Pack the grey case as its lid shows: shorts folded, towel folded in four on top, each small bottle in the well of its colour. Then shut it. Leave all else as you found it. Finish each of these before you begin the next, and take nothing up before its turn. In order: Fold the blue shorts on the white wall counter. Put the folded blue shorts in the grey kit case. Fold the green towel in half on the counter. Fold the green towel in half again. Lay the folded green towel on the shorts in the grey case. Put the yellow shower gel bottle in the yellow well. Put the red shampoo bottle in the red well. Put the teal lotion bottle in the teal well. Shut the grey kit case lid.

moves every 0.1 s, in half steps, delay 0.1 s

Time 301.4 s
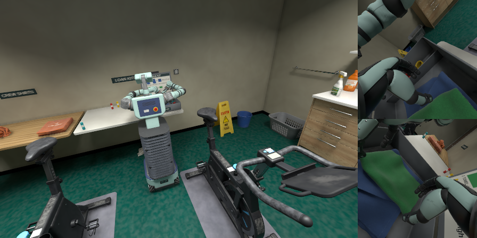C528 R435676762498600500404498471050t512508605i518571605m503571605e502646717 L438677726502600500404502471050t513492604i518429605m503429605e345639697

R490498497 L490498499
R480500496 L478500501
R468502494 L467502504
R461504493 L459502507
R457504493 L457502507
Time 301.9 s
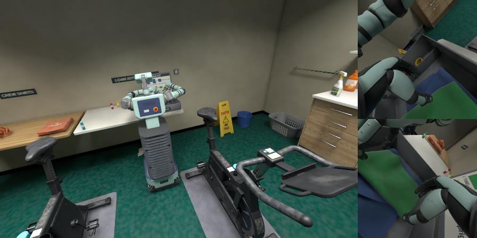C528 R430677762498600500404498471050t512508605i518571605m503571605e500647718 L433678727502600500404502471050t513492604i518429605m503429605e342639697

R457504493500500500500 L455502504
R459504493 L455504506
R459506493 L457504507
R459506493 L459504507
R461506493 L461504507
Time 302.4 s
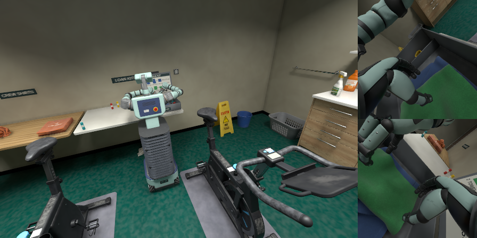C528 R418680761498600499404498471050t512508605i518571605m503571605e493649722 L421679729502600500404502471050t513492604i518429605m503429605e332642695

R465506494 L463506507
R467510494e475504509 L467506506
R468514494 L473508509
R472514495 L474512511
R472522495 L476520513502500500500
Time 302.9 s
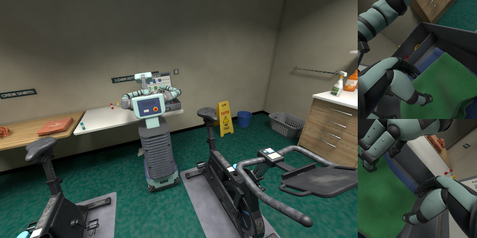C528 R409683760498600499404498471050t512508605i518571605m503571605e487651724 L412682732502600500404502471050t513492604i518429605m503429605e325645693

R472528497 L478526513
R476534497 L480530512
R482536496 L483534508
R488536497 L492536503
R496534498 L496534500
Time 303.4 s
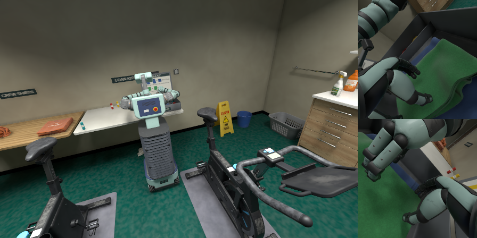C528 R403693760498600499404498471050t512508605i518571605m503571605e482656725 L407691736502600501404502471050t513492604i518429605m503429605e322651691

R499528496 L498528498
R500518496 L498520498
R500508498 L498508498
hold
Rt501500500
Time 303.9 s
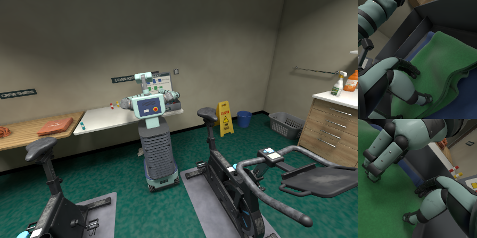C528 R402699760498600499404498471050t512508605i518571605m503571605e482660724 L407697736502600501404502471050t513492604i518429605m503429605e322655691

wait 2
L503498494
L505498489
L508496485
L510496481
L511498479
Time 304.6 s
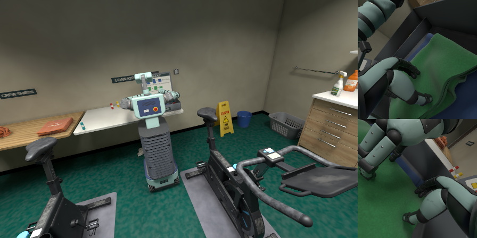C528 R402699760498600499404498471050t512508604i518571605m503571605e482660724 L408697734502600501404502471050t513492604i518429605m503429605e322655691

Rt501499500 L509498479
L507498477
L505498476
Ri501500501 L505498478
L507498477
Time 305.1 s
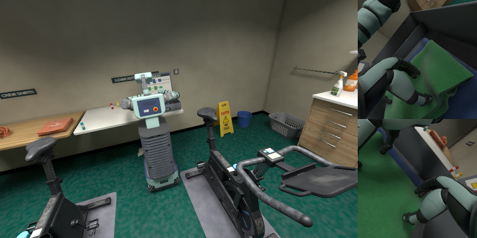C528 R402699760498600499404498471050t513508604i518571605m503571605e482660724 L411698729502600501404502471050t512492604i518429605m503429605e322655690

L507498477
L507498477
L505498476
Ri499500499 L505498476t502500500
L507498477e498496502
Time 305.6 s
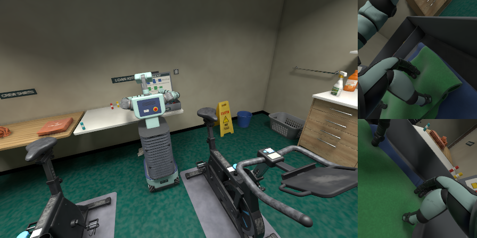C528 R402699760498600499404498471050t513508604i519571606m503571605e482660724 L412698723502600501404502471050t512492604i518429605m503429605e321655690

L507498475
L507498475t502499500
L507498475
Rt501500500 L507498473
L506498470
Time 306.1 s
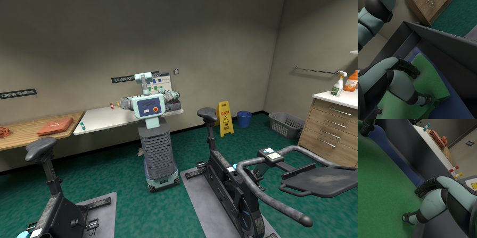C528 R402699760498600499404498471050t513508604i518571605m503571605e482661724 L415698717502600501404502471050t513492604i518429605m503429605e321654690

L505498472
L507496477
L506496481
L504496482t499500500
L502494486
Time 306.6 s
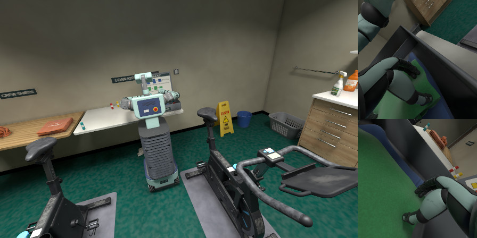C528 R402699760498600499404498471050t513508604i517571605m503571605e482661724 L416698711502600501404502471050t514492604i518429605m503429605e321654691

L501492492
L499486494
Rt500499500 L499480494
L497474494
L497472494
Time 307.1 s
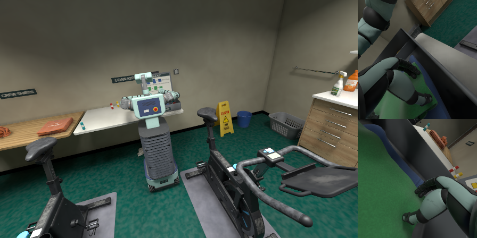C528 R402699760498600499404498471050t513508604i517571605m503571605e482661724 L416695709502600501404502471050t513492604i518429605m503429605e321652691

L497472496
L497472496
Rt500500501 L497476496
Rt500500501 L499482496
Rt500501500i501499501
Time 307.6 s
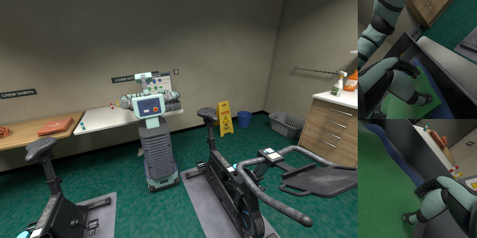C528 R402699760498600499404498471050t513508605i517571605m503571605e482661724 L416688708502600501404502471050t513492604i518429605m503429605e320647691

Rt500499499
Rt500504499i500495500m500498500
Rt501510499i500492499m500496500
Rt501511500i500492499m500495500
Rt500507500m500495500
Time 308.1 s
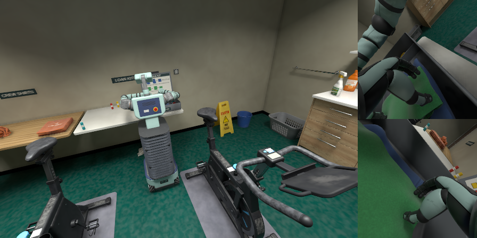C528 R403699760498600499404498471041t513513604i518565605m503568605e482661724 L416688708502600501404502471050t513492604i518429605m503429605e320646691

Ri500496500m500496500
Rm500496500
R499494496m500498500 L494492497
R500480496500502500500t500497500i500503500m500502500 L484476498500498500500
R503464494500506500500t500492500i500509500m500508500 L472458499500494500500
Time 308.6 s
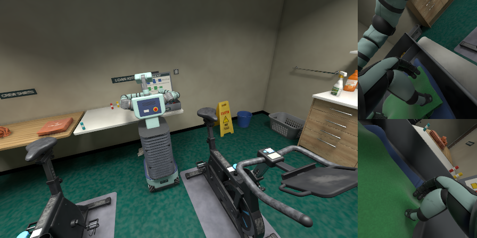C528 R403698759498600499404498471033t513517604i518561605m504563605e482660724 L415687708502600501404502470050t513492604i518429605m503429605e319646691

R505448491500510500500t500489500i500512500m500510500 L458440499500490500500
R505440489500512500500m500508500 L446430499500486500500
R507446491500518500500 L437440502500480500500
R507456493502526502500 L433450506502476498500
R507464493502530502500 L428458509502476498500
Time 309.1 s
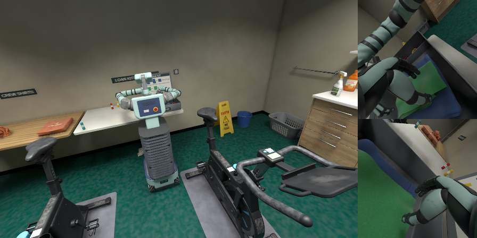C528 R404685758498600500401498484055t512506604i518573605m503573605e487654724 L401671709502600502410503457050t513492604i518429605m503430605e308635686

R509466493500530502500 L424460511502476498500
R509468493500530502500 L422464510502474498500
R507470493502530502500 L420466514502474498500
R507472493501530504500 L417468516502474498500
R509472495500530504500 L413470515504474499500
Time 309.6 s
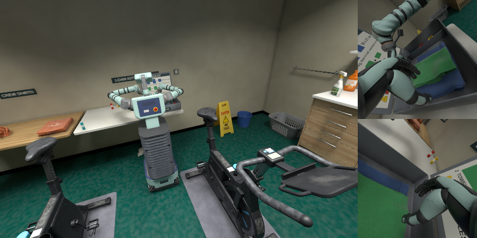C528 R407677757496600503401495514056t512505604i518573605m503574605e495648721 L379662714504600505423507437050t513492604i518429605m503430605e293628671

R509474495500530502500 L411472517504474499500
R509476495502530502500 L411474519502476498500
R509476495502530502500 L411476521502474500500
R509478495502532502500 L409476521502474500500
R509478495502532502500 L409474521504474499500
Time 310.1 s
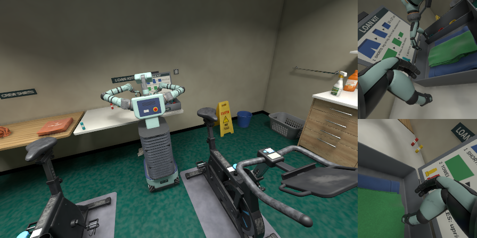C528 R409671756494600505410493543056t512505604i518573605m503574605e500642718 L354655720505599509441510420050t513492604i518429605m503430605e281625654

R509478495502530502500 L409476521504474499500
R509478495500530502500 L406478523504474499500
R511478495500530502500 L406476523504474499500
R509480495502530502500 L409476521502474498500
R509478495502532502500 L411474521502474498500
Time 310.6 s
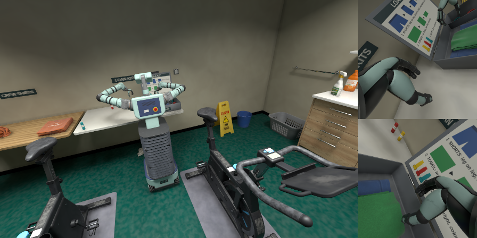C528 R411666755494600508427490567056t512505604i518573605m503574605e502636717 L328649727505599513463514408050t513492604i518429605m503430605e277623641

R511476495502532502500 L411474521504474499500
R509478495502528502500 L417476518504476500500
R507480495500522502500 L436478512504480500500
R505486495500516502500 L459484509502486500500
R504492497 L481492504
